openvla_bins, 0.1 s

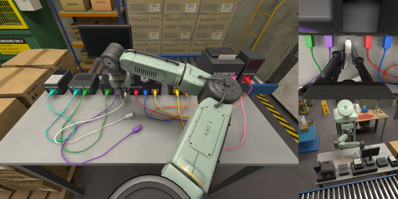R -125 -27 657, 0 50 87, 100 0 1, 16. Base. Head 0 45. Camera 495, 0 -71 -71

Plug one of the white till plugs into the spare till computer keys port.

128 127 130 128 128 128 0 128 128 128 128 128
